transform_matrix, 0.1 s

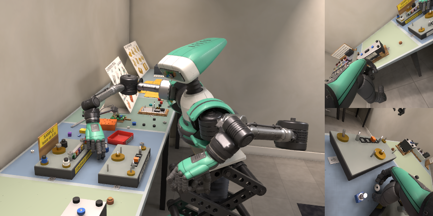R 521 31 15, 0 0 -100, -18 98 0, 32, tips 15 23 124, 24 70 126, 6 70 125, -10 41 66, -21 39 60. L 283 580 167, 1 0 -100, -99 16 -1, 23, tips 16 -20 107, 17 -73 108, 6 -43 74, -10 -40 66, -22 -39 60. Base. Camera 509 1290 663, -19 -93 -33, -98 18 5
right matrix: -0.983 -0.184 -0.003 0.521 -0.184 0.983 0.001 0.031 0.002 0.001 -1.000 0.015; gripper: 0.032; thumb: 0.015 0.023 0.124; index: 0.024 0.070 0.126; middle: 0.006 0.070 0.125; ring: -0.010 0.041 0.066; little: -0.021 0.039 0.060
left matrix: -0.160 -0.987 0.012 0.283 -0.987 0.160 0.002 0.580 -0.004 -0.012 -1.000 0.167; gripper: 0.023; thumb: 0.016 -0.020 0.107; index: 0.017 -0.073 0.108; middle: 0.006 -0.043 0.074; ring: -0.010 -0.040 0.066; little: -0.022 -0.039 0.060
base: 0.000 0.000 0.000

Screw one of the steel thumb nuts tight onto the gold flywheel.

right matrix: -0.983 -0.184 -0.003 0.521 -0.184 0.983 0.001 0.031 0.003 0.002 -1.000 0.013; gripper: 0.023; thumb: 0.015 0.028 0.124; index: 0.024 0.064 0.126; middle: 0.006 0.065 0.125
left matrix: -0.160 -0.987 0.012 0.283 -0.987 0.160 0.002 0.580 -0.004 -0.011 -1.000 0.167; index: 0.016 -0.074 0.108; middle: 0.006 -0.044 0.074; little: -0.021 -0.039 0.060
